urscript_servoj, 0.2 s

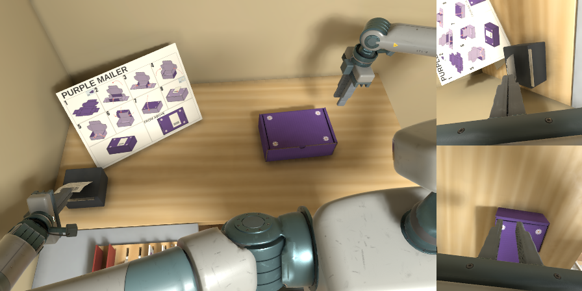R joints 91 32 -100 90 -85 74 -34, 656 -138 166, 0 13 -99, -100 -3 0, 27. L joints 53 113 -99 105 38 12 -42, 387 727 164, 79 -1 -62, -62 1 -79, 0. Torso joints 767. Base. Camera -111 297 1081, 56 -2 -83, -8 -100 -3
servoj([1.5821, 0.5580, -1.7469, 1.5722, -1.4852, 1.2864, -0.6017]) # right
rq_move(201) # right
servoj([0.9216, 1.9797, -1.7289, 1.8241, 0.6648, 0.2154, -0.7279]) # left
rq_move(255) # left
set_torso([0.767])
set_base([0.000, 0.000, 0.0000])

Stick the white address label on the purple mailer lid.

servoj([0.9767, 1.9743, -1.7290, 1.8899, 0.6784, 0.1234, -0.7473]) # left
set_base([0.000, 0.000, -0.0003])
